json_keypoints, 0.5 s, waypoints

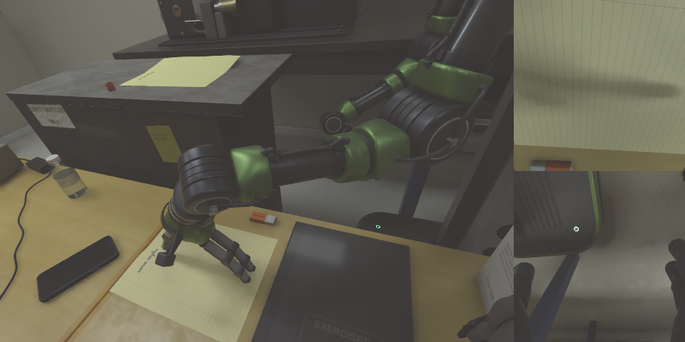R 275 -68 587, -11 -8 -99, 99 -5 -10, 126, tips 0 -75 146, 12 74 147, -12 74 147. L 511 520 786, 0 0 -100, 100 0 0, 126, tips 0 96 132, 12 -95 133, -12 -94 133. Camera 252 729 1219, 38 -70 -60, -91 -38 -13
{"right": {"points": [287.3, -59.3, 706.3, 202.1, -64.7, 594.8, 347.2, -72.2, 579.8], "thumb": [0.0, -74.8, 145.6], "index": [11.5, 73.6, 146.7], "middle": [-11.5, 73.6, 146.7]}, "left": {"points": [511.1, 520.2, 906.0, 584.4, 519.7, 786.2, 438.3, 519.9, 785.9], "thumb": [0.0, 95.8, 131.6], "index": [11.5, -94.9, 133.2], "middle": [-11.5, -94.5, 133.4]}}

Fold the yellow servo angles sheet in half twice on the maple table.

{"right": {"points": [286.9, -59.5, 705.4, 201.9, -64.7, 593.7, 347.1, -72.4, 579.1]}, "left": {"points": [523.9, 520.8, 898.0, 597.2, 520.4, 778.2, 451.2, 520.7, 777.8], "thumb": [0.0, 92.8, 134.7], "index": [11.5, -93.2, 134.9], "middle": [-11.5, -92.8, 135.2]}}
